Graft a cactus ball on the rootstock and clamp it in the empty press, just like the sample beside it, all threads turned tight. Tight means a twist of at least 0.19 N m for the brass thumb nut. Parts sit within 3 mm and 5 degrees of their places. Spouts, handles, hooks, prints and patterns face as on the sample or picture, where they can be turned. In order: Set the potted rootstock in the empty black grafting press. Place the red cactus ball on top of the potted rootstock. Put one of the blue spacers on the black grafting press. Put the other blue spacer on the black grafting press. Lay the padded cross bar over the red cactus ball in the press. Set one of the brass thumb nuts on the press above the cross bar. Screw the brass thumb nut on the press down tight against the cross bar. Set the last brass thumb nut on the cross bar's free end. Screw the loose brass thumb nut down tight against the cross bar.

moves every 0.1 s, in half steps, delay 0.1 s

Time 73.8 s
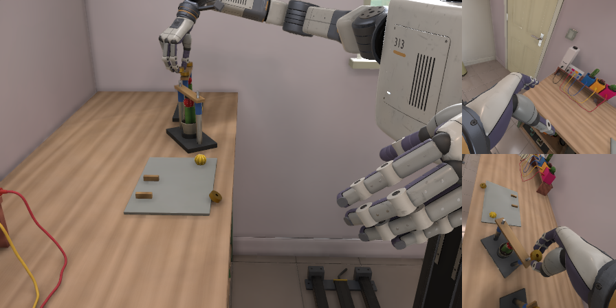C525 R460574567500600500442500418022t515528624i524565625m506565625r490543556l478542551e551542585 L534545340434562542553499585096t515512623i521394624m504394625r487393622l472396602e616590329

hold
R500500500
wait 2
R503514501
R504526502
R504530502
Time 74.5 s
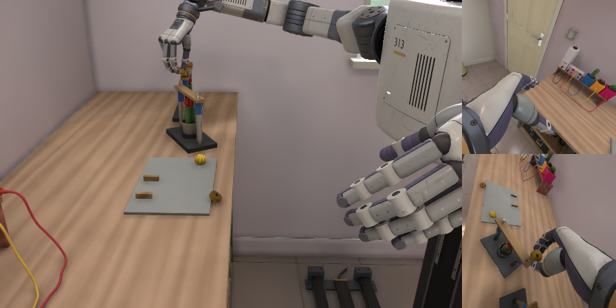C525 R460575567500600500442500418022t514528624i524565625m506565625r490543556l478542551e551542585 L534545340434562542553499585096t515512623i521394624m504394625r487393622l472396602e616590329

R501524502
R500518500
R500514500
hold
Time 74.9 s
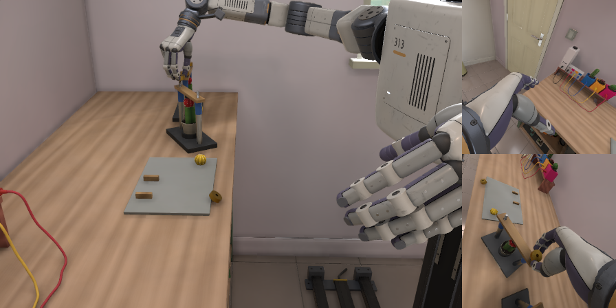C525 R461580568500600500442500418022t514528624i524565625m506566625r490543556l478542551e552542585 L534545340434562542553499585096t515512623i521394624m504394625r487393622l472396602e616590329

hold
hold
R500504500
R500510500
R500514500
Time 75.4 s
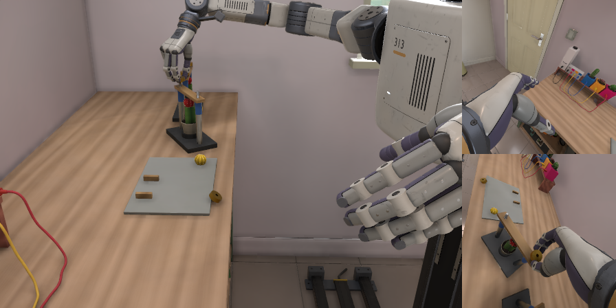C525 R461581568500600500442500418022t514528624i524565625m506566625r490543556l478542551e552542585 L534545340434562542553499585096t515512623i521394624m504394625r487393622l472396602e616590329

R500512500
R500508500
hold
hold
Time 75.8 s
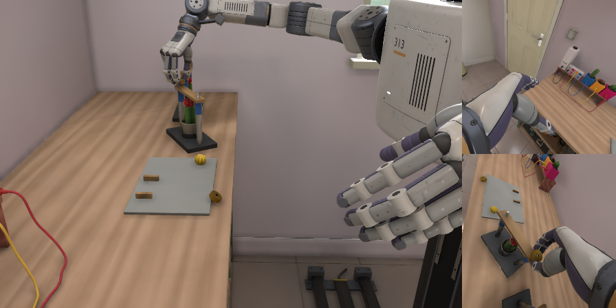C525 R461583568500600500442500418022t514528624i524565625m506566625r490543556l478542551e552542585 L534545340434562542553499585096t515512623i521394624m504394625r487393622l472396602e616590329

hold
R500504500499522498500t502516496m501491497
R500504500499546498500
R502502499500572500500t502515496i499494498m500492497
R503504501500586500500t503514496
